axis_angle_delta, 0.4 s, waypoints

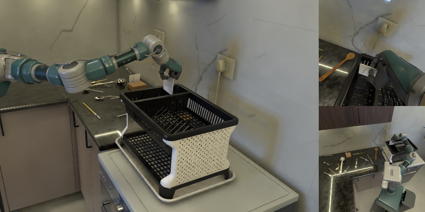R 287 -771 319, 26 16 -95, 62 -78 4, 0, tips 19 37 107, 21 50 107, 7 44 64, -10 42 57, -22 41 52. Base. Camera -960 -1050 761, 88 23 -41, 27 -96 4

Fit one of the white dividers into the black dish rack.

position: -0.2 0.3 -0.3; thumb: 0.1 0.3 -0.2; index: 0.0 -0.4 -0.2; middle: 0.0 0.0 0.0; ring: 0.0 0.0 0.0; little: 0.1 -0.1 0.1
base: 0.0 0.0 0.0
